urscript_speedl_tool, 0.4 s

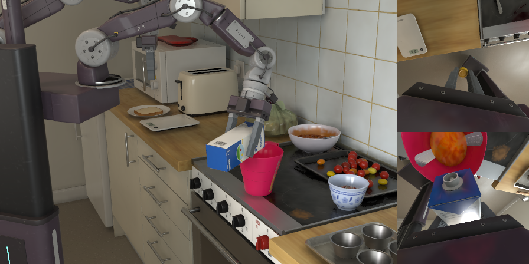R 97 472 1341, -29 88 -37, 79 0 -61, 67. L -173 348 1796, 0 100 0, 2 0 -100, 26. Camera 636, -1 30 95, 100 2 0

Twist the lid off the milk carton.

speedl(in_tool([-0.004, 0.001, -0.005, 0.01, -0.21, 0.00]), a=5) # right
rq_move(123) # right
speedl(in_tool([0.000, 0.000, 0.000, 0.00, 0.00, 0.00]), a=5) # left
rq_move(254) # left
